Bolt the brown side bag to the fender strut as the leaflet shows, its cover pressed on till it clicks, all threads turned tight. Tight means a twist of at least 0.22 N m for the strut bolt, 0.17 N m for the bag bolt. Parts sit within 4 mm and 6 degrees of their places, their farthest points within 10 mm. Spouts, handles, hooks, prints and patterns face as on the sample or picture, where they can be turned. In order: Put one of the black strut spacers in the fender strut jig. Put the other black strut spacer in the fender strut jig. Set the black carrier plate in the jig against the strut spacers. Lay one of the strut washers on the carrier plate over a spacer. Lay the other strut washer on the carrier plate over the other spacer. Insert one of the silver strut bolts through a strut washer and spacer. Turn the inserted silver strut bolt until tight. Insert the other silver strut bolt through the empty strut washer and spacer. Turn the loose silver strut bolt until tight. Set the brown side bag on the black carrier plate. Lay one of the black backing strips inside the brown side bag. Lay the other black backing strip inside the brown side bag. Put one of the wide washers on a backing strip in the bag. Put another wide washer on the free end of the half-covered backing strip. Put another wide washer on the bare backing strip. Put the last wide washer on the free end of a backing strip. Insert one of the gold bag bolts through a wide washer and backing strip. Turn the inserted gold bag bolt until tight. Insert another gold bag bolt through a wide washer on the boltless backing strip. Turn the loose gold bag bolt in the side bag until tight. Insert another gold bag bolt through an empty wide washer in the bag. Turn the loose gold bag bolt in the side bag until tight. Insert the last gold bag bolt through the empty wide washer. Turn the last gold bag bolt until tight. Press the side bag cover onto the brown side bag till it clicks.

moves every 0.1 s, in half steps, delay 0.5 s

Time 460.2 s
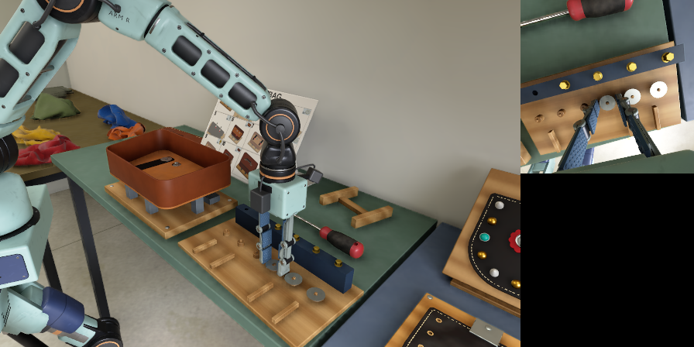C523 R510606396501600501567500426034e435489396

R500426500
R500408500
R499396501
R493396504
R480410517
R468428530
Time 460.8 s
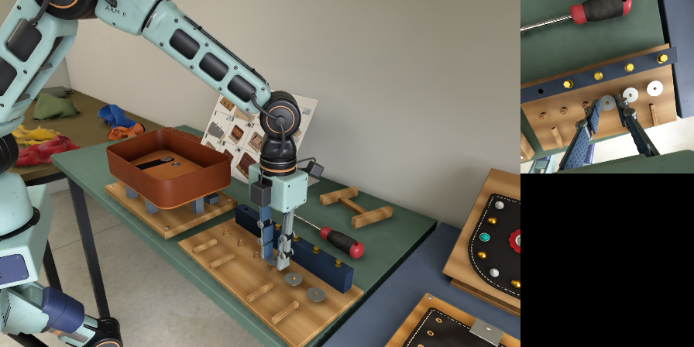C523 R510603395501600501567500426033e433487396

R447456546
R431476559
R423490567
R420496570500498503500
R416500572
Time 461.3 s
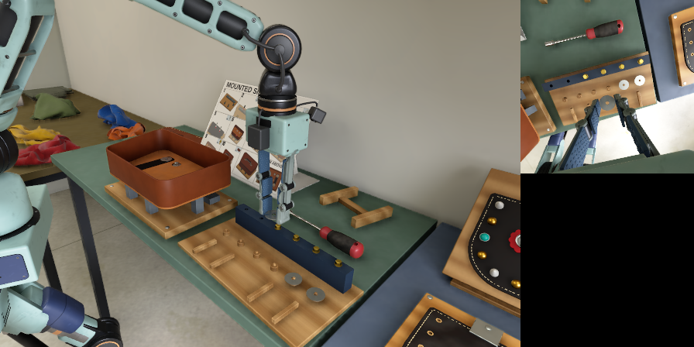C523 R509577396501600501567500426033e423479397

R417500573
R417500573501498501500
R419500572
R417500570
R417500570
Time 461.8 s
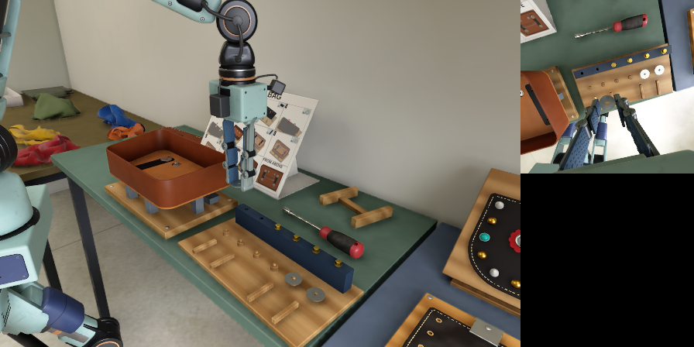C523 R489568413501600501568500426033e406471401

R417500573500498500500
R419500572
R420500570500498503500
R417500570
R419500572501498501500
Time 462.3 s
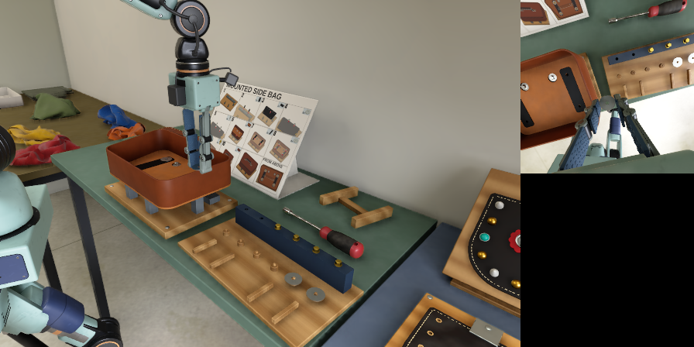C523 R466568432501600501569500427033e389466403

R417500573
R419500572
R417502570501498501500
R422508569
R427516563
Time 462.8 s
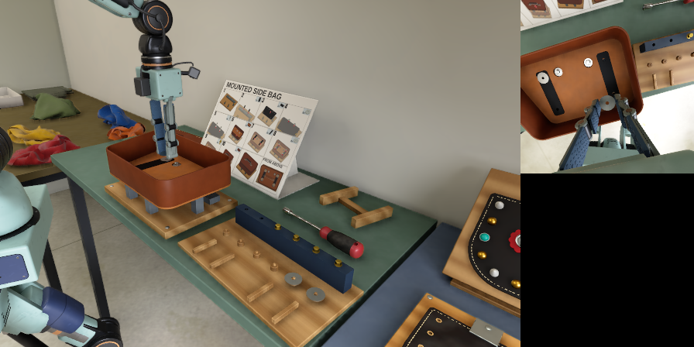C523 R444569452501600500570499428033e378465403

R448532547
R469546529
R487564513
R496574504
R500562500501500501500
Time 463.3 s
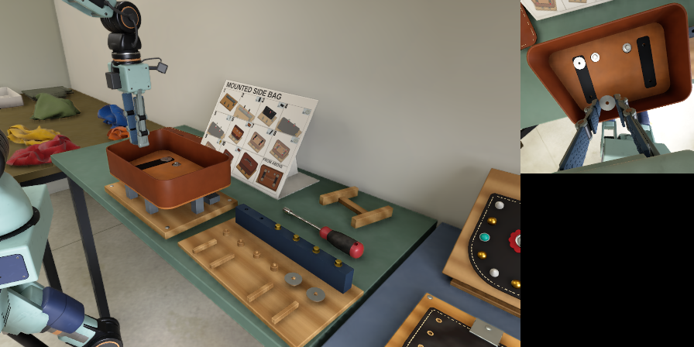C523 R421569471501600500571499429033e375465404

R501540499
R501520499
hold
hold
hold
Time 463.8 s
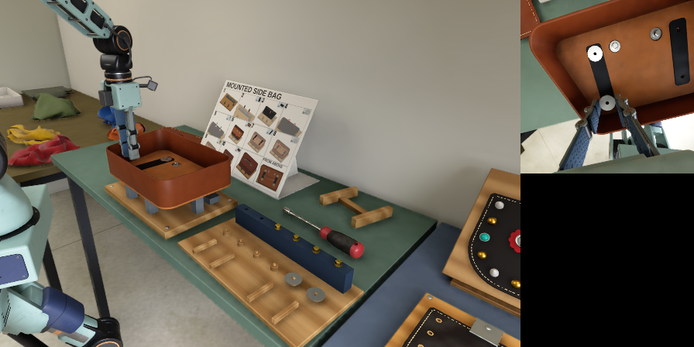C523 R413584478500600500571500429033e383466411

R500506500
R500510500
R500508500
hold
hold
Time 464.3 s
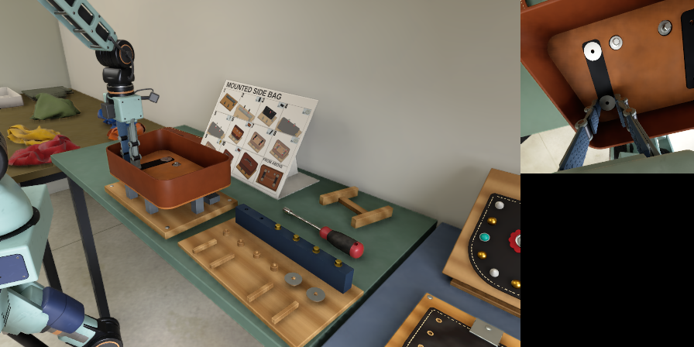C523 R413589478500600501571500429033e386466413

hold
R500500500500500500510
R500500500500500500507
hold
hold
hold
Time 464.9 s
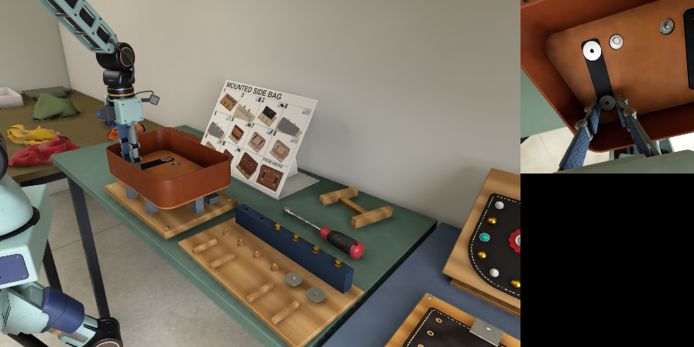C523 R413591478500600501571500429033e387467413

hold
R499478501
R500454500
R506430494
R514418489
R528424474
R545446460
